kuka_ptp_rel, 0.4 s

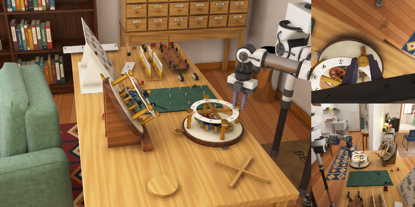R joints -101 92 82 139 83 94 97, 511 166 109, 0 0 -100, -70 71 0, 24. Torso joints 605. Base. Camera 1061 1468 848, -14 -87 -48, -99 14 2

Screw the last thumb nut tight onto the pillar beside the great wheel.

PTP_REL {A1 0.08, A2 -1.59, A3 -0.36, A4 0.08, A5 0.71, A6 1.27, A7 13.30}
GRIP(0.0)
SET_torso({t1 1.4})
